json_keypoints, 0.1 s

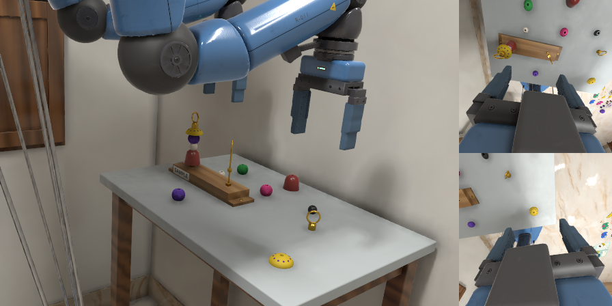R 449 -252 234, 0 0 -100, 0 -100 0, 94. L 523 103 236, 0 0 -100, 0 -100 0, 94. Base. Camera -164 -728 411, 63 72 -28, 77 -63 9
{"right": {"points": [448.2, -252.3, 354.2, 448.5, -195.2, 234.3, 448.5, -309.2, 234.2]}, "left": {"points": [522.7, 102.7, 355.7, 522.6, 45.8, 235.6, 522.6, 159.8, 235.7]}, "base": [0.0, 0.0, 0.000]}

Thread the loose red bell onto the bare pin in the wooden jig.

{"right": {"points": [447.4, -251.4, 354.5, 447.9, -194.5, 234.5, 447.8, -308.5, 234.6]}, "left": {"points": [521.8, 103.5, 355.8, 521.8, 46.5, 235.8, 521.9, 160.5, 235.8]}, "base": [26.7, -18.4, -0.001]}
